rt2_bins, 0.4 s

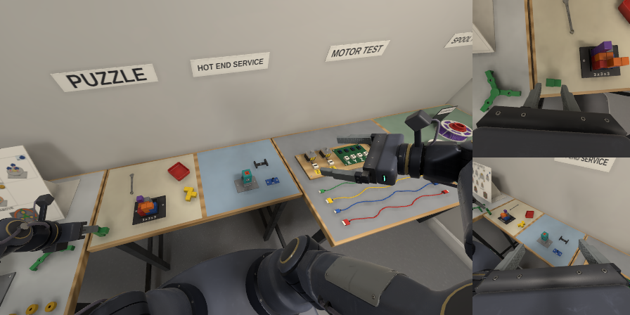R 258 -341 345, 71 47 -52, 61 -79 12, 110. L 358 402 92, 39 -7 -92, -16 -99 1, 40. Base. Camera 45 -20 671, 63 -18 -76, -27 -96 0

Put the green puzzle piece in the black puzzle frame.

0 128 128 128 128 128 128 0 129 129 127 128 128 128 163 128 128 128
